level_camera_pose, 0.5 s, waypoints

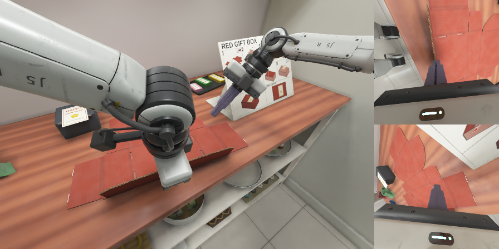R 97 314 442, -54 84 -4, 81 51 -27, 0. L -55 338 220, -12 95 28, -36 -30 88, 3. Base. Camera 393, 0 64 77, 100 0 0
R524578361446584496581551473000 L486585305488595528464470588003 B500500500

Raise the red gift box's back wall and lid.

R524586361446584496581551473000 L476581294498595530477470593000
